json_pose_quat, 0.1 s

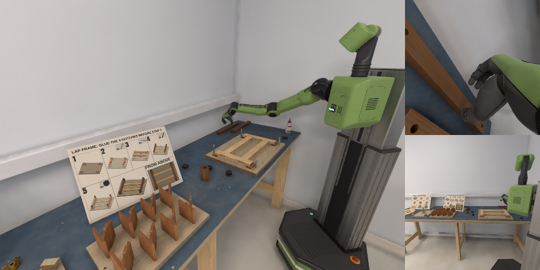R 452 -714 60, -40 -35 -84, 66 -75 0, 49, tips 15 15 124, 24 79 125, 6 79 125, -10 40 67. Base. Camera 926 757 567, -15 -92 -37, -98 17 -3
{"arm": {"position": [0.452, -0.714, 0.060], "rotation": [0.096, 0.899, 0.338, -0.261], "gripper": 0.049, "thumb": [0.015, 0.015, 0.124], "index": [0.024, 0.079, 0.125], "middle": [0.006, 0.079, 0.125], "ring": [-0.010, 0.040, 0.067]}, "base": [0.000, 0.000, 0.000]}

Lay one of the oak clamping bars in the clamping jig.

{"arm": {"position": [0.452, -0.714, 0.042], "index": [0.024, 0.078, 0.125], "ring": [-0.010, 0.040, 0.066]}}
